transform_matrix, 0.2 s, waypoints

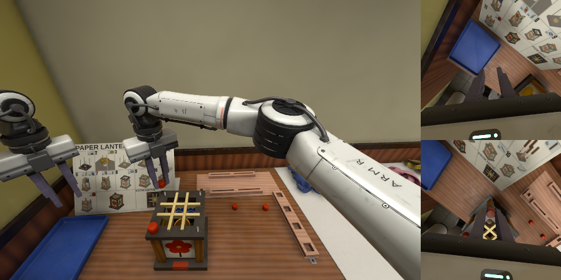R 537 31 1019, 0 0 -100, 37 -93 0, 23. L 540 280 1026, -1 0 -100, 55 -84 0, 32. Base. Camera 157 -24 1375, 83 -23 -50, -27 -96 0
right matrix: 0.930 0.368 0.002 0.537 0.368 -0.930 -0.004 0.031 0.001 0.004 -1.000 1.019; gripper: 0.023
left matrix: 0.835 0.550 -0.006 0.540 0.550 -0.835 -0.001 0.280 -0.005 -0.003 -1.000 1.026; gripper: 0.032
base: 0.000 0.000 0.000

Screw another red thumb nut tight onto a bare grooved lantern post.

right matrix: 0.930 0.368 0.001 0.532 0.368 -0.930 -0.003 0.030 0.000 0.003 -1.000 1.016; gripper: 0.021
left matrix: 0.835 0.550 -0.006 0.540 0.550 -0.835 -0.001 0.280 -0.005 -0.002 -1.000 1.026
